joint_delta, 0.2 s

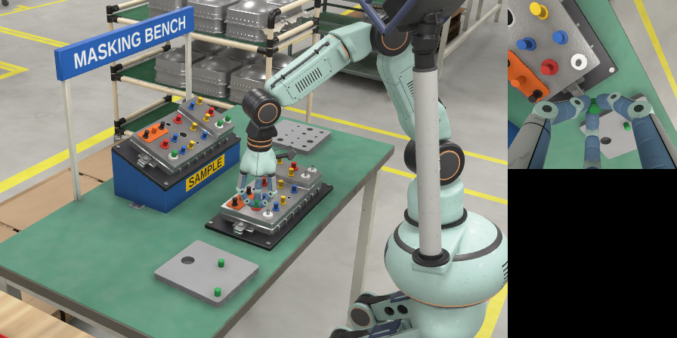R joints -49 13 102 -10 57 -61, 299 343 122, 0 1 -100, -42 91 1, 9, tips 0 -11 146, 12 7 146, -12 7 146. Torso joints 169. Base. Camera -379 1573 949, 43 -77 -46, -86 -51 4

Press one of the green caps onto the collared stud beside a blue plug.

R528462567498472463491t500507496i489494495m510495495 B500500500
